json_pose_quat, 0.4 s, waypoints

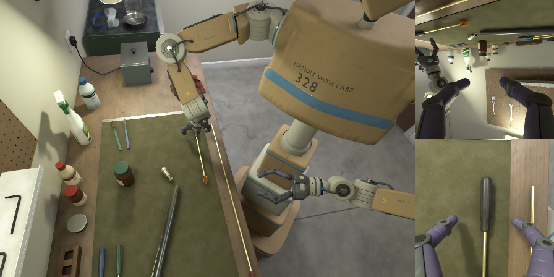R 188 -408 29, -24 -24 -94, -70 72 0, 85, tips 0 -51 146, 0 51 147. L 338 -32 187, 41 -88 -26, 91 42 0, 46, tips 0 31 146, 0 -31 147. Camera 744 -20 918, -51 -29 -81, -55 83 5
{"right": {"position": [0.188, -0.408, 0.029], "rotation": [0.158, 0.370, -0.913, 0.066], "gripper": 0.085, "thumb": [0.000, -0.051, 0.146], "index": [0.000, 0.051, 0.147]}, "left": {"position": [0.338, -0.032, 0.187], "rotation": [0.514, 0.427, 0.669, -0.326], "gripper": 0.046, "thumb": [0.000, 0.031, 0.146], "index": [0.000, -0.031, 0.147]}}

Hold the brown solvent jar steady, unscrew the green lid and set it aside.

{"right": {"position": [0.222, -0.419, 0.076], "rotation": [0.072, 0.327, -0.938, 0.095], "gripper": 0.086, "index": [0.000, 0.050, 0.147]}, "left": {"index": [0.000, -0.032, 0.147]}}
